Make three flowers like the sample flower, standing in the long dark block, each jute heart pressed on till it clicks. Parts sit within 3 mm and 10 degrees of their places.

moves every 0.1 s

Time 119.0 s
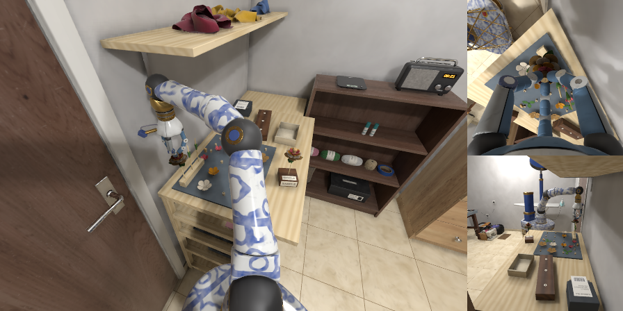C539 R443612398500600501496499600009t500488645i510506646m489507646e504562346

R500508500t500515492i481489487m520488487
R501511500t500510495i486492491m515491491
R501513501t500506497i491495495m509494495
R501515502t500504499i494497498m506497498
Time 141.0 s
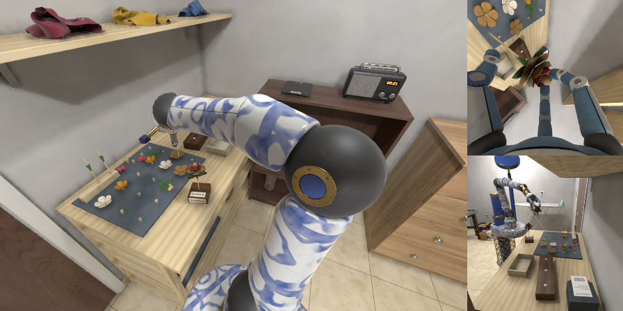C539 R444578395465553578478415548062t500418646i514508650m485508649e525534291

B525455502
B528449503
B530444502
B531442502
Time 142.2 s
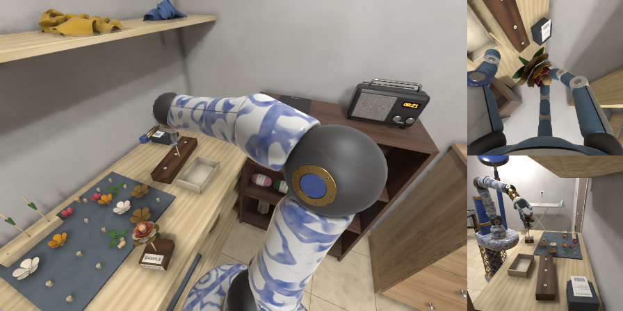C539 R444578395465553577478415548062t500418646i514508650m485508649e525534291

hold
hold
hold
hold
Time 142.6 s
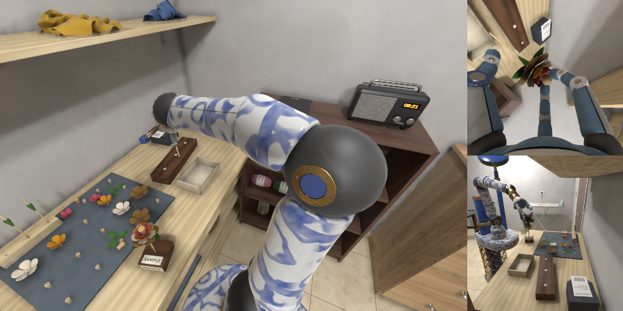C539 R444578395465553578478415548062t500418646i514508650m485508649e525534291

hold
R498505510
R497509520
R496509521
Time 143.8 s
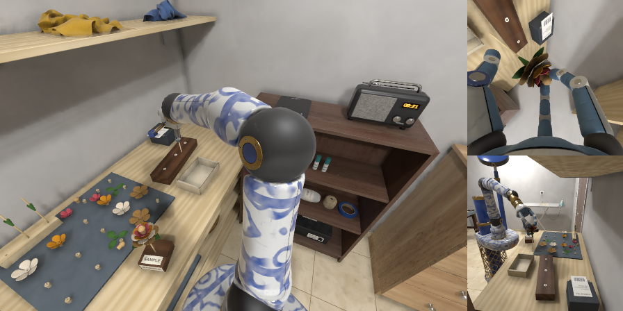C539 R441586417465553577479415548062t500418646i514508650m485508649e513536307

R490522546
R490521545e500527552
R490520545e501533553
R490519543e499535548
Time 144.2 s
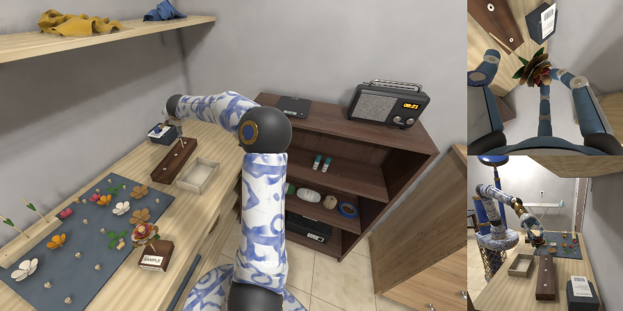C539 R437595436466554577478416549062t500418646i514508650m485508649e514548330

R490518539
R491513530
R494508519
R497504510
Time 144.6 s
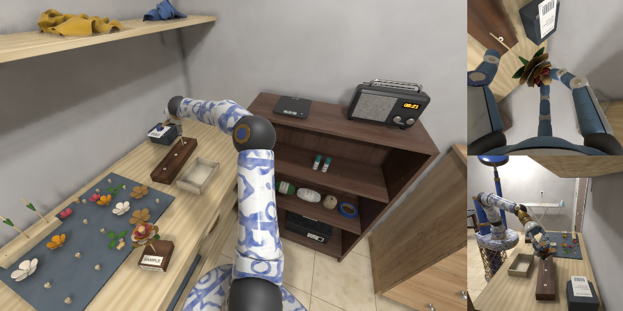C539 R433601449465554577478416549062t500418646i514508650m485508649e511559343

hold
R500500502
hold
hold
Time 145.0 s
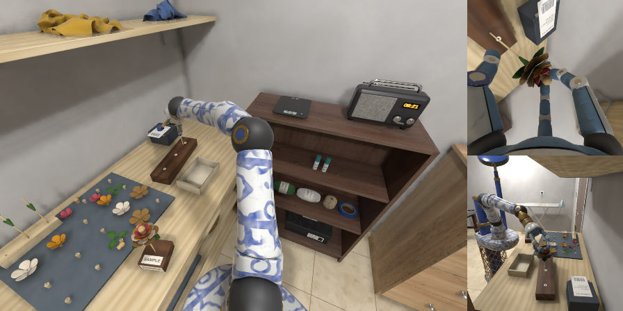C539 R433602451465553577479415549062t500418646i514508650m485508649e510560344

hold
hold
hold
R501499508
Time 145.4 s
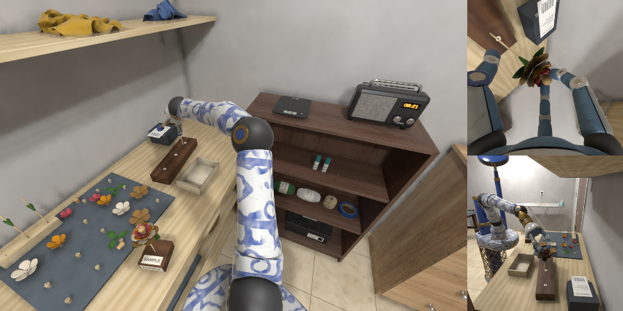C539 R433601451465553577479415548062t500418646i514508650m485508649e510560344

R503498516499500501500
R504499520498500502500
R504499519498500503500
R503501514
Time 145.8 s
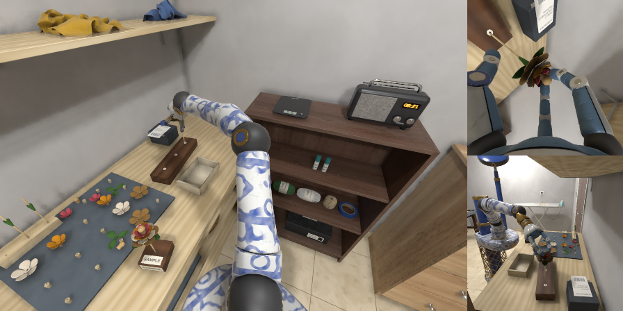C539 R435601459464554576481416551062t500418646i514508650m485508649e510567349

R502502509499500501500
R501501504
R500502501
hold
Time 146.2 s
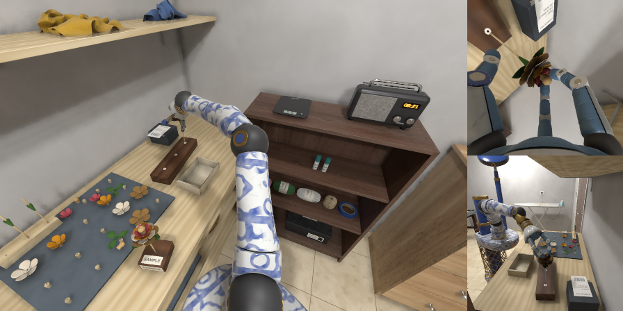C539 R435602461464555576482416552062t500418646i514508650m485508649e509569351

hold
hold
R501502500
R501504500
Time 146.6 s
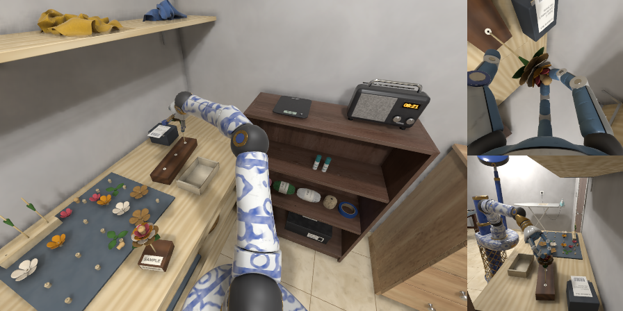C539 R435603461464554576482416551062t500418646i514508650m485508649e510569351

R501504500
R500503500
R500503501
R500503502
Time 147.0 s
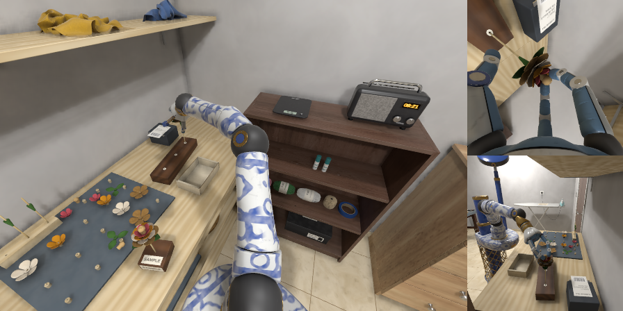C539 R435604461464554576482416551062t500418646i514508650m485508649e510570351

R500503502
R500502501
R500502500
hold
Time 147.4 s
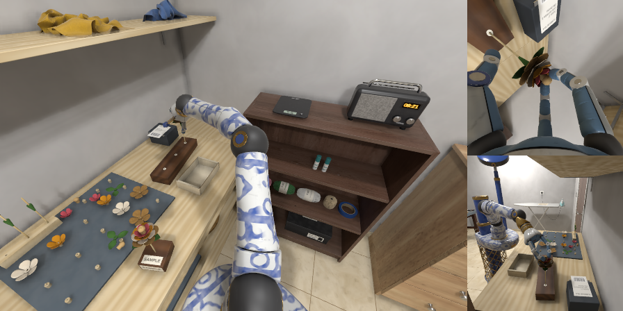C539 R435605461464554576482416551062t500418646i514508650m485508649e510570352

hold
hold
R501503499
R501507499
R501510499502502501500
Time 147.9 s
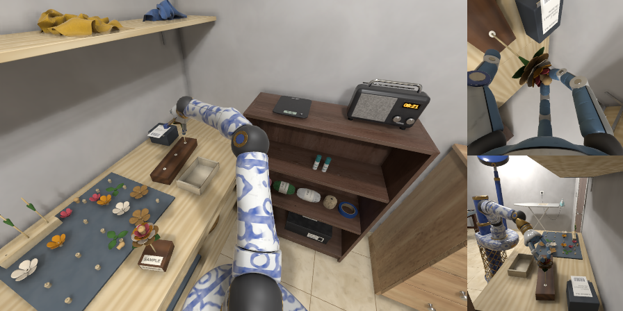C539 R435607461464554576482416551062t500418646i514508650m485508649e510570352

R500512498503504502500e499495497
R500512497503505502500e497494496
R501512497503506502500e495494496
R500508498e496496497
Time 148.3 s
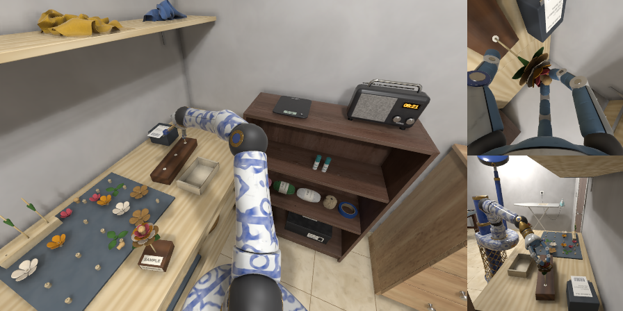C539 R436613460468549581488413548062t500418646i514508650m485508649e509568350

hold
hold
hold
R501502498
R502504497e505501500
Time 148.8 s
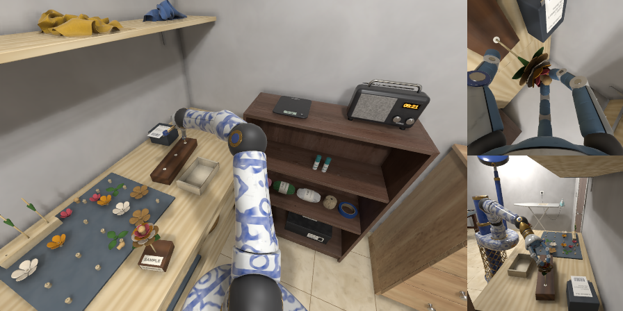C539 R436613460468549581488413548062t500418646i514508650m485508649e508568350

R503503497e507502501
R502501497e507502501
R500499499e505503502
R499499502e503506504
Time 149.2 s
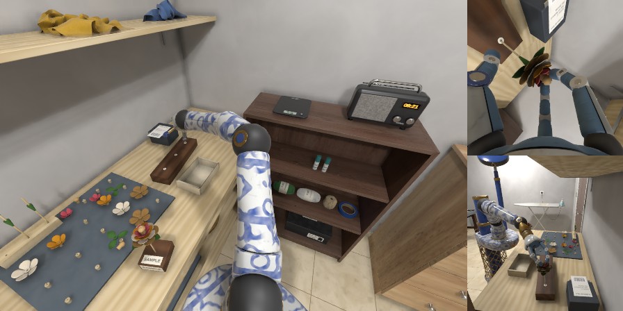C539 R436614459468550581488413548062t500418646i514508650m485508649e511569351

hold
hold
hold
R500500500i503501500m497501500
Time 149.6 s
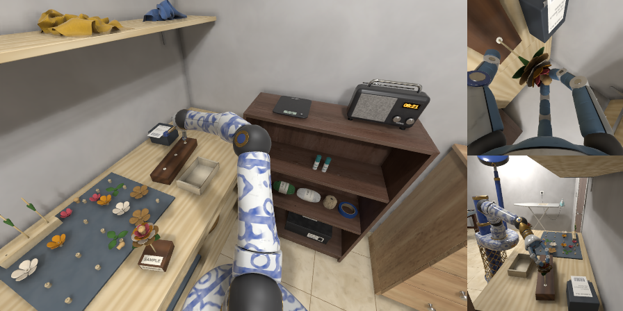C539 R436614460468549581488413548062t500418646i514508650m485508649e511570351

hold
Ri502502500m498502500
Ri502502500m498502500
Ri502502500m498502500
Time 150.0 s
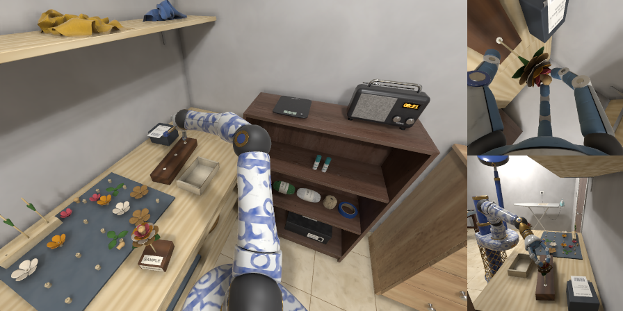C539 R436614460468549581488413548066t500418646i517510650m482510649e511570351

Ri503501499
Ri503501499m498502499
Ri503501499m498502499
Ri502502499m498502499
Ri502502499m497501499
Ri502502499m497501499
Ri503501499m497501499
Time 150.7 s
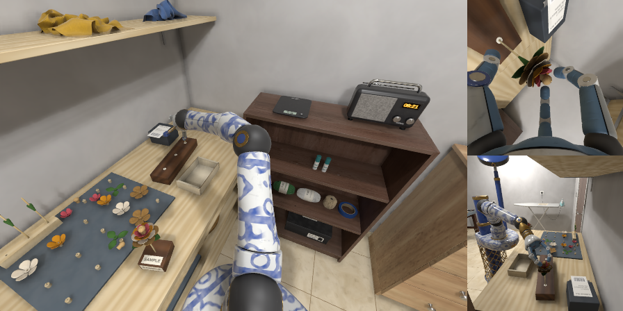C539 R436614460468549581488413548074t500418646i522513647m477513647e511570351

Ri502501499m499501499
R501497497
R503493493
R506486487
R509482481
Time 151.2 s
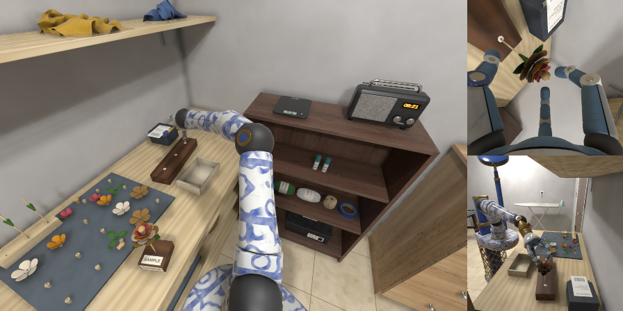C539 R438611457468549581488413548075t500418646i523513647m477513647e513566349

R512485478
R516490479499499499500
R524491478496497494500
R531490475492495489500
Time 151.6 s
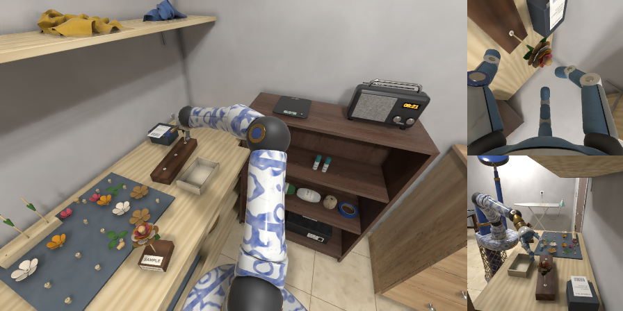C539 R445606447469552580484415550075t500418646i523513647m477513647e520558341

R534489474490494487500
R531490477490493487500
R519493486493495491500
R507497495
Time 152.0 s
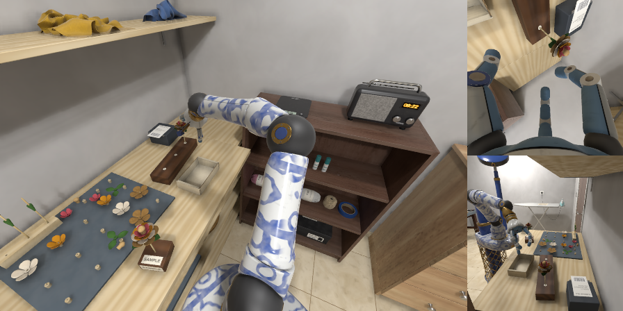C539 R456603437473566570466425557075t500418646i523513647m477513647e529554335

hold
hold
R500500500
Ri507504502m493504502
Rt500500501i522513505m478513505
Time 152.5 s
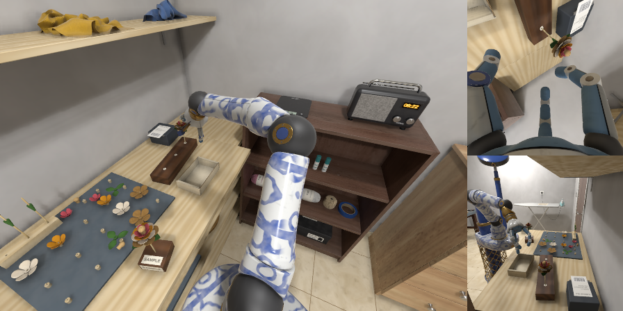C539 R457603437473567569466426558075t500418646i523513647m477513647e529555335

Rt500499501i535521503m464521503
Rt500500501i538522498m462522498
Ri528516495m472516495
hold
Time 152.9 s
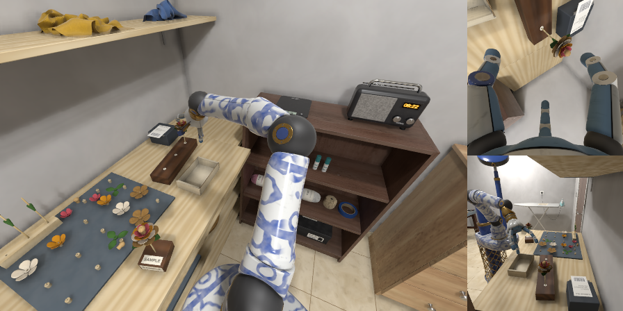C539 R457603437473567569466426558133t500417647i561535650m439535650e529555335

hold
hold
R515495491495497495500t500506500i498499500m502499500
R530491482491493490500t500512500i493496500m507496500
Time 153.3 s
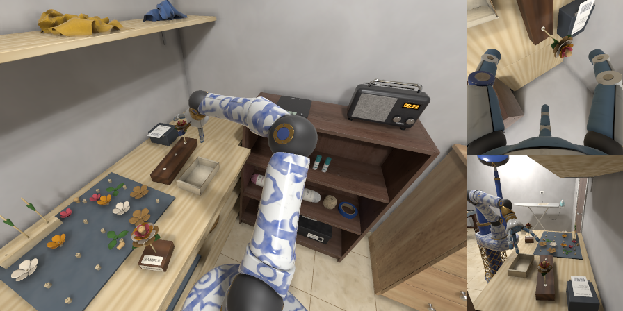C539 R459602436474569567463429559142t500419647i570540647m430540647e531555334

R537489478489491488500t500512500i490494500m510494500
R536489478489491488500t500510499i491495499m509495499
R535490479488490488500t500507499i491495499m509495499
R536490479488490488500t500505500i491495500m509494500
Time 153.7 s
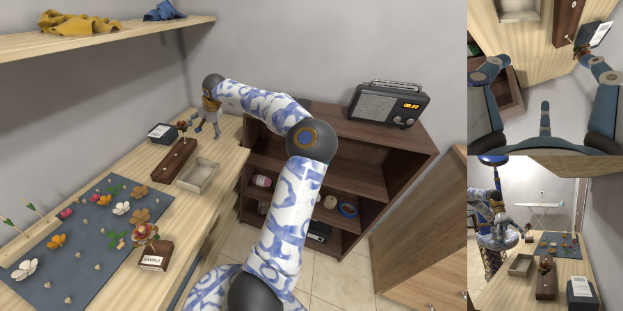C539 R474598426479583552443446563117t500434646i558533647m442533647e538555331

R537490479487490489500t500504500i490494500m510494500
R537490479487490489500t500505500i489494500m511494500
R537491480487489490500t500507500i490494500m510494500
R537491480487489491500t500508500i490494500m510494500
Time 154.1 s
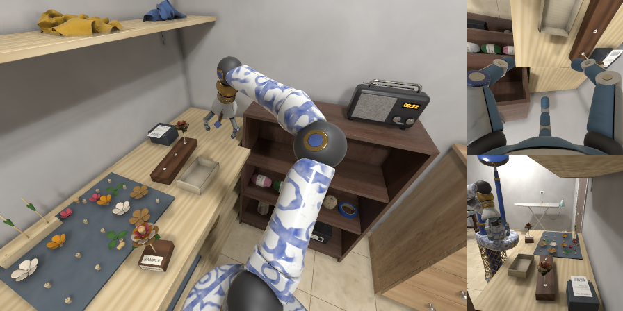C539 R490595416486593534427467560094t500440646i546526647m455526647e542555329

R537492480487489491500t500509500i490494496m510494496
R537492480487489491500t500509500i490494492m510494492
R537493480486489492500t500509500i489494488m511494488
R538494480486489493500t500509498i489494490m510494490
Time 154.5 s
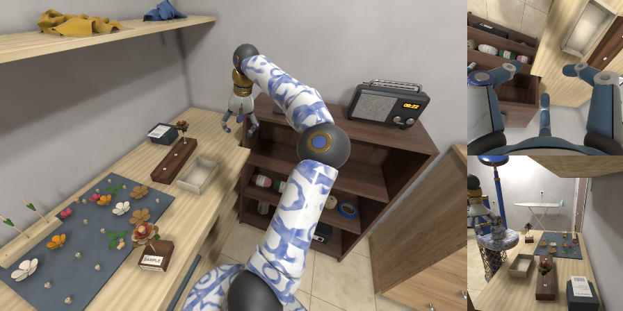C539 R506591407494599514415487551066t500451647i532519639m468518639e544556329

R539497480488490494500t500511493i490494494m510494494
R538499480490492495500t500512489i491494497m509495497
R524500487494496497500t500512489i494497499m506497499
R509500495497499498500t500511492i495497499m505497499
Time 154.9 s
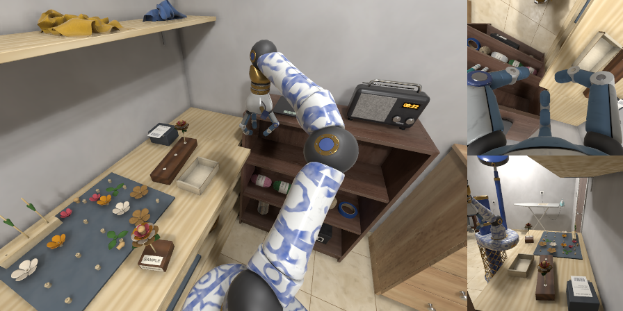C539 R520591399499600501409499542039t500466636i521512633m479512633e547557328

Rt500508497i496498500m504498500
Rt500506499
Rt500505500
Rt500504500
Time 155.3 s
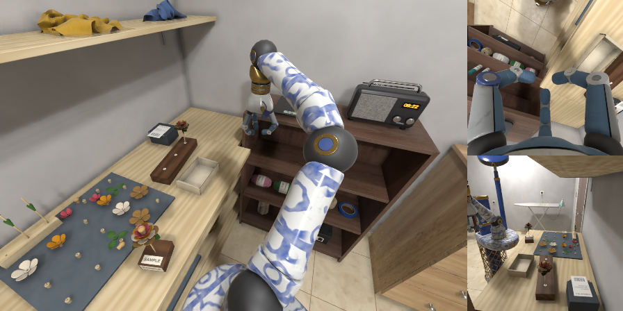C539 R520591399500600500409500542028t500475633i518510633m482510633e547557328

Rt500503499i499499499m501499499
R500500500t500502500i500500499m500499500 B498503499
Rt500502499i497499498m503498498 B495508498
Rt500504498i494497497m506497497 B492514496
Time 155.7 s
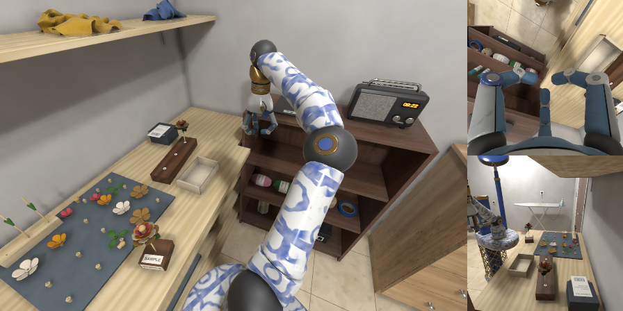C539 R520591399500600500409500542025t500478632i517510632m483510632e546557327

Rt500501500i501500501m499501500 B489519495
B487524494
B484528493
B481533491
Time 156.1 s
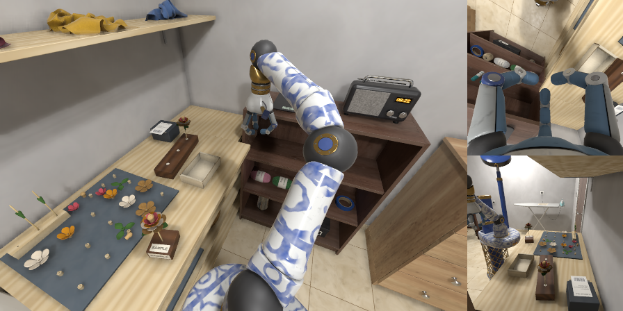C539 R520591399500600500409500542024t500480632i517509632m483510632e547557328

Rm500500501 B479537490
B477540489
B476542489
B475543489
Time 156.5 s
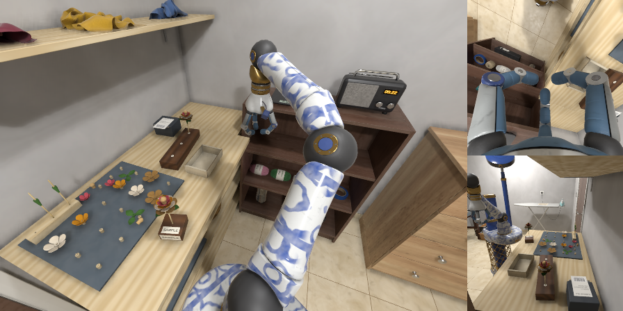C539 R520591399500600500409500542024t500480632i517510633m483510633e547557328

B475544488
B474545488
B475545488
B475543488
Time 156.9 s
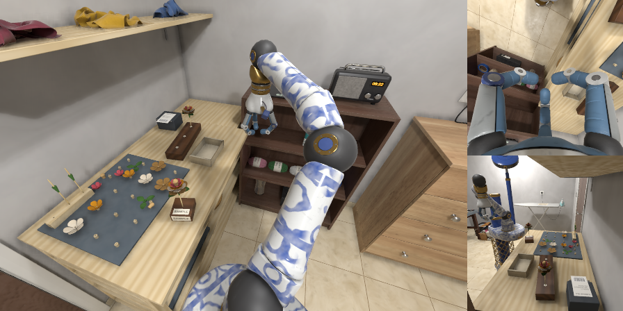C539 R520591399500600500409500542024t500480632i517510633m483510633e547557328

B476541489
B478539490
B480536491
B482532491
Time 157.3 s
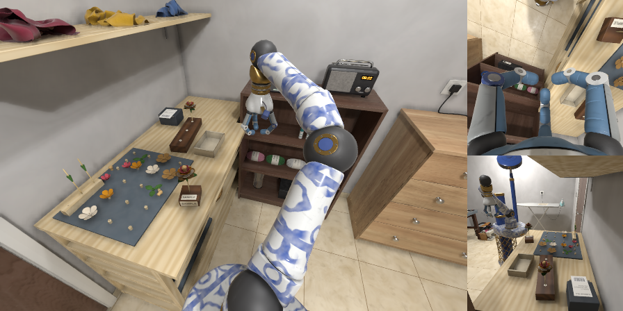C539 R520591399500600500409500542024t500480632i517510633m483510633e547557328

B484527492
B487522494
B490517496
B493512497
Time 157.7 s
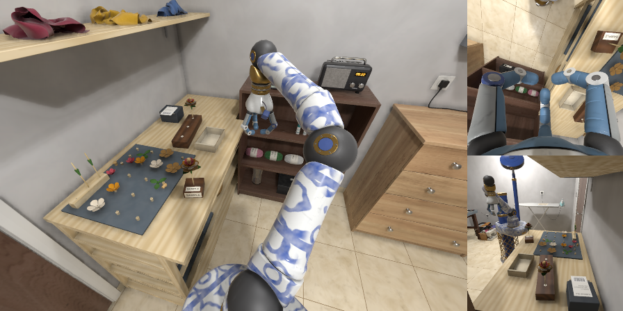C539 R520591399500600500409500542024t500480632i517510633m483510633e547557328

B496507498
B499505499
B501511497
B503522495
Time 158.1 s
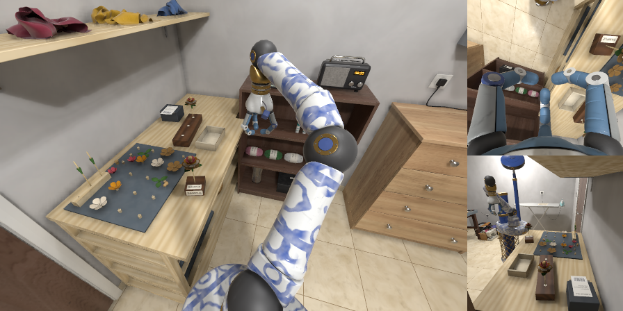C539 R520591399500600500409500542024t500480632i517510633m483510633e546557328

B505534492
B506544490
B506551488
B506556487
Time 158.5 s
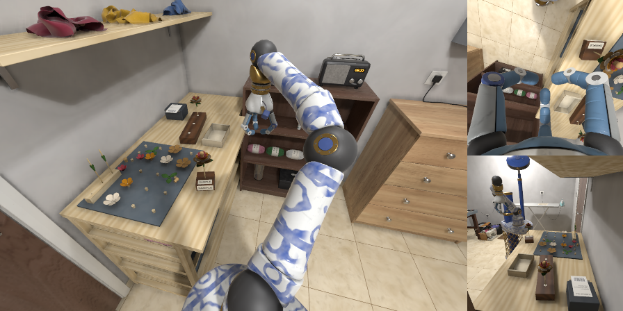C539 R520591399500600500409500542024t500480632i517510633m483510633e547557328

B507557486
B507556487
B507552488
B506546489
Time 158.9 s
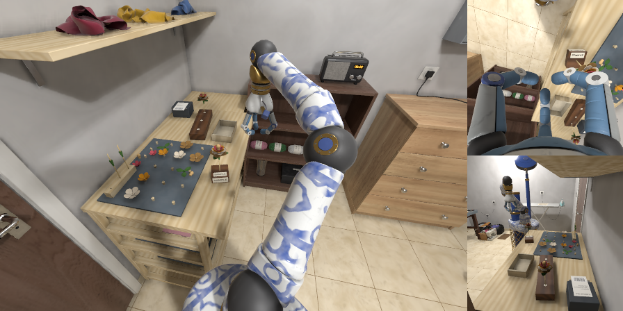C539 R520591399500600500409500542024t500480632i517510633m483510633e547557328

B505537491
B503526494
B501514497
B502506499
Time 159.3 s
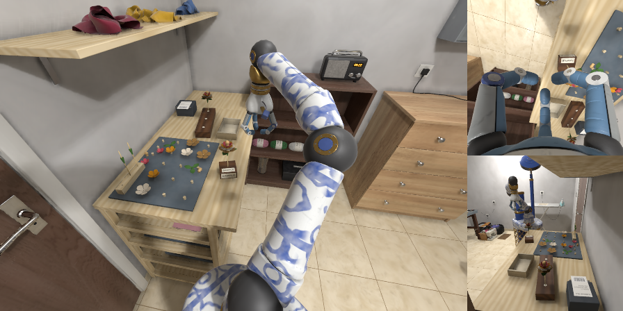C539 R520591399500600500409500542024t500480632i517510633m483510633e547557328

B507507498
B514514495
B522523492
B529531490
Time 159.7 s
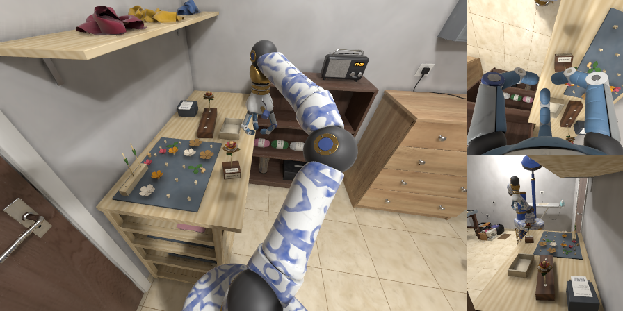C539 R520591399500600500409500542024t500480632i517510633m483510633e546557328

B535537488
B540541486
B544545485
B546548484
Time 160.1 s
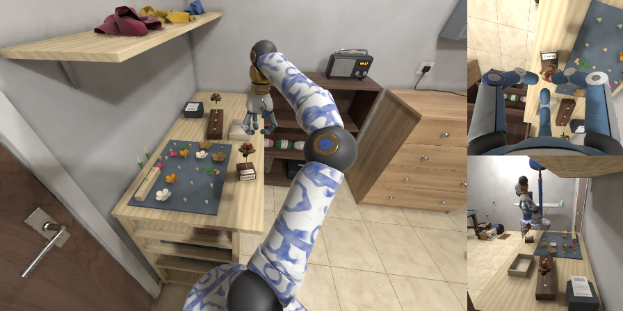C539 R520591399500600500409500542024t500480632i517510633m483510633e546557328

B547549484
B546548484
B545546484
B542543485
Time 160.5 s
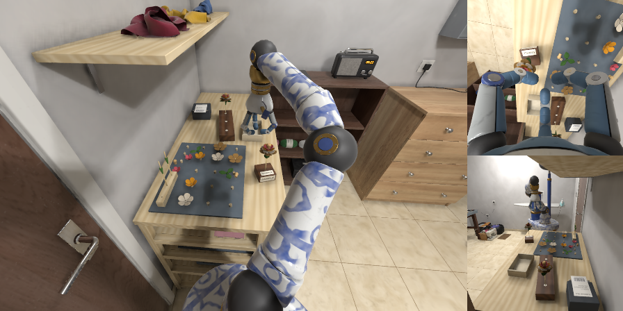C539 R520591399500600500409500542024t500480632i517510633m483510633e547557328

B537539487
B532533489
B526527491
B519520493
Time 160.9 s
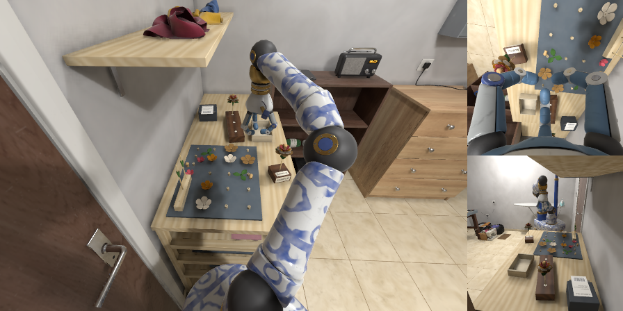C539 R520591399500600500409500542024t500480632i517510633m483510633e547557328

B511512496
hold
hold
hold
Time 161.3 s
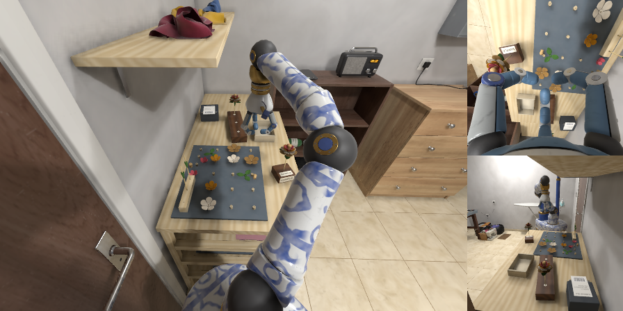C539 R520591399500600500409500542024t500480632i517510633m483510633e547557328

hold
R498510503500499500500t500499500i501501500m499501500
R497522506500497500500t500493500i506504500m494504500
R495535510500493500500t500488501i511506501m489506501
